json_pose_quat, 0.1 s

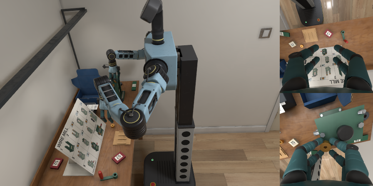R 395 -349 1008, 0 0 -100, -27 -96 0, 14, tips 19 -15 131, 19 15 131, -19 15 131, -19 -14 131. L 330 236 1140, -1 0 -100, 16 99 0, 37, tips 19 27 131, 19 -26 131, -19 -26 131, -19 26 131. Base. Camera 77 1053 1897, 8 -80 -59, -100 -3 -8
{"right": {"position": [0.395, -0.349, 1.008], "rotation": [0.001, -0.991, 0.134, 0.002], "gripper": 0.014, "thumb": [0.019, -0.015, 0.131], "index": [0.019, 0.015, 0.131], "middle": [-0.019, 0.015, 0.131], "ring": [-0.019, -0.014, 0.131]}, "left": {"position": [0.330, 0.236, 1.140], "rotation": [0.003, -0.081, -0.997, -0.002], "gripper": 0.037, "thumb": [0.019, 0.027, 0.131], "index": [0.019, -0.026, 0.131], "middle": [-0.019, -0.026, 0.131], "ring": [-0.019, 0.026, 0.131]}, "base": [0.000, 0.000, 0.000]}

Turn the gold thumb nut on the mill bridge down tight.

{"right": {"position": [0.396, -0.348, 1.015], "rotation": [-0.002, -0.985, -0.174, -0.001], "gripper": 0.017, "thumb": [0.018, -0.017, 0.132], "ring": [-0.019, -0.018, 0.131]}, "left": {"middle": [-0.019, -0.027, 0.132]}}
